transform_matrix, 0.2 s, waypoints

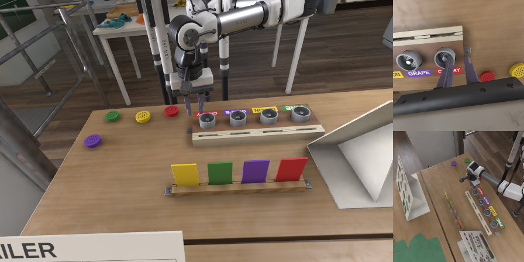R 605 -200 90, -1 0 -100, -25 -97 0, 24. Base. Camera 1087 -356 478, -70 22 -68, 38 92 -9
matrix: 0.967 -0.253 -0.006 0.605 -0.253 -0.967 0.003 -0.200 -0.007 -0.002 -1.000 0.090; gripper: 0.024
base: 0.000 0.000 0.000

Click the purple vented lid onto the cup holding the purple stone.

matrix: 0.967 -0.253 -0.005 0.589 -0.253 -0.967 0.003 -0.250 -0.006 -0.001 -1.000 0.089; gripper: 0.064
